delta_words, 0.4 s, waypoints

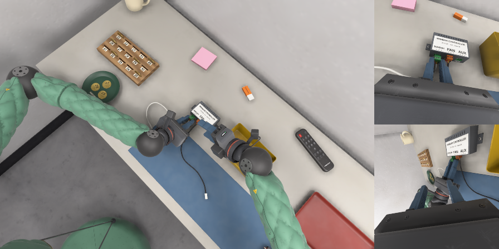R 52 854 264, -61 50 62, 35 87 -36, 50. L 0 990 340, 59 58 57, 69 0 -72, 14. Camera 1012, -1 95 31, 100 1 0

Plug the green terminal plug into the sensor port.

R right 0 L right 1 down 1 away 1 close 14
